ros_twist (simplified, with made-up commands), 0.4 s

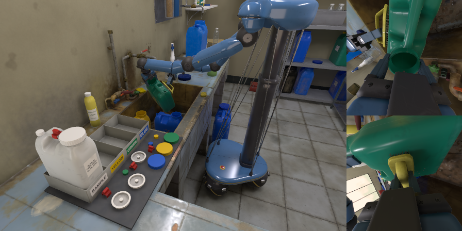R 623 -27 397, 15 79 -59, -2 -60 -80, 24. L 718 102 465, 0 -59 -81, 62 64 -46, 76. Base. Camera 139 1404 1039, 25 -81 -53, -96 -29 -1

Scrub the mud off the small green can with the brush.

right_twist: {linear: {x: 0.005, y: 0.002, z: 0.006}, angular: {x: 0.00, y: 0.00, z: 0.00}}
right_gripper: {position: 0.014}
left_twist: {linear: {x: 0.000, y: 0.000, z: 0.000}, angular: {x: 0.00, y: 0.00, z: 0.00}}
left_gripper: {position: 0.066}
cmd_vel: {linear: {x: 0.000, y: 0.000}, angular: {z: 0.000}}
